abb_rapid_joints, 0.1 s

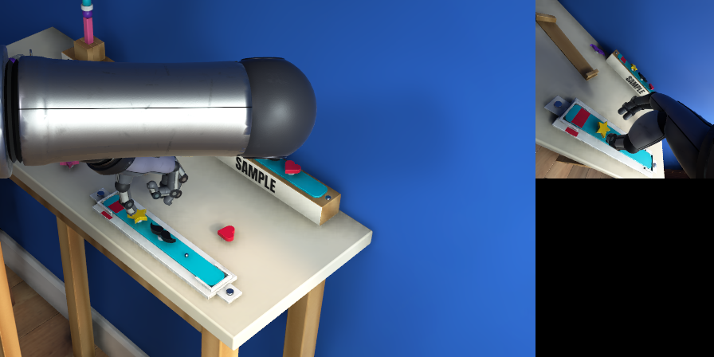R joints 87 37 54 130 27 81 -57, 383 -61 845, 1 0 -100, 98 -20 1, 36, tips 13 15 104, 20 63 105, 5 64 105, -8 34 55. Torso joints 819. Base. Camera -167 -721 1612, 58 49 -65, 68 -73 6
MoveAbsJ [87.0,37.2,53.8,130.0,26.8,81.2,-57.0], vmax, fine, tool0;
g_MoveTo 35.7;
Set_thumb [12.9,15.3,104.2];
Set_index [20.1,63.4,105.3];
Set_middle [5.3,63.9,105.0];
Set_ring [-8.3,34.1,55.0];
Set_torso [819.0];
Set_base [0.0,0.0,0.0];

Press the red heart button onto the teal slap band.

MoveAbsJ [84.5,36.0,59.1,125.6,35.9,90.4,-46.2], vmax, fine, tool0;
g_MoveTo 36.1;
Set_thumb [13.0,15.0,104.2];
Set_index [20.1,63.5,105.3];
Set_middle [5.2,64.0,105.0];
Set_ring [-8.3,34.0,54.8];
Set_base [0.1,-0.1,0.0];
